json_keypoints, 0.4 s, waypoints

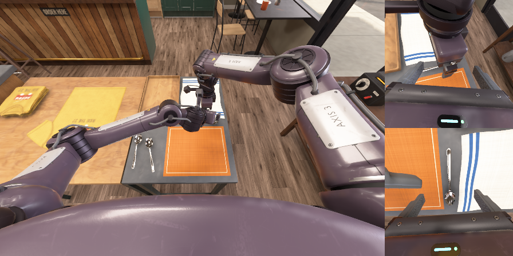R 599 -62 110, -1 0 -100, 100 5 -1, 110. L 537 -64 172, 67 -31 -67, -32 -94 11, 110. Base. Head 0 57. Camera 127 0 685, 54 0 -84, 0 -100 0
{"right": {"points": [599.9, -62.0, 230.2, 534.4, -65.7, 110.5, 664.2, -58.6, 109.8]}, "left": {"points": [456.5, -26.6, 252.9, 516.1, -124.7, 178.9, 558.0, -2.5, 164.9]}, "base": [0.0, 0.0, 0.000], "head": [0.000, 0.999]}

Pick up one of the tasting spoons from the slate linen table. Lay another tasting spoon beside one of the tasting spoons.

{"right": {"points": [599.9, -61.5, 230.3, 534.3, -65.2, 110.6, 664.1, -58.1, 109.9]}, "left": {"points": [442.4, 101.9, 221.7, 471.4, 14.0, 121.4, 492.5, 140.6, 100.8]}, "base": [-0.2, 0.2, 0.000]}
